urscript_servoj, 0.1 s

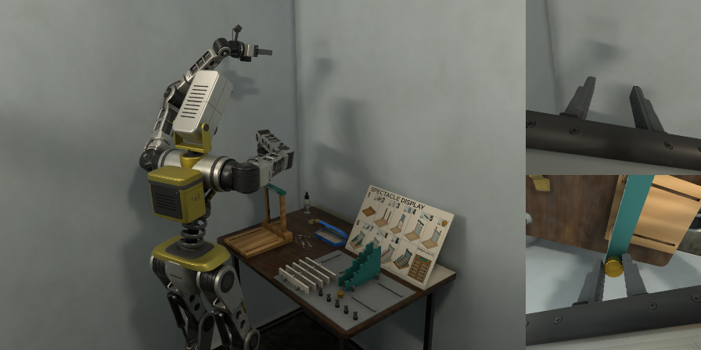R joints 86 -3 -81 49 81 -94 137, 540 25 268, 0 0 -100, -100 -8 0, 25. L joints 136 12 -74 60 -105 64 37, 539 -8 848, 90 -39 -17, -40 -92 0, 48. Torso joints 454. Base. Camera -1162 -1115 1018, 78 53 -33, 55 -84 -6
servoj([1.4993, -0.0504, -1.4223, 0.8616, 1.4139, -1.6378, 2.3875]) # right
rq_move(197) # right
servoj([2.3652, 0.2075, -1.2945, 1.0463, -1.8330, 1.1222, 0.6395]) # left
rq_move(143) # left
set_torso([0.454])
set_base([0.000, 0.000, 0.0000])

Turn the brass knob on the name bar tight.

servoj([1.5102, -0.0516, -1.4453, 0.8603, 1.4373, -1.6280, 2.6260]) # right
rq_move(254) # right
servoj([2.3654, 0.2074, -1.2946, 1.0455, -1.8329, 1.1222, 0.6385]) # left
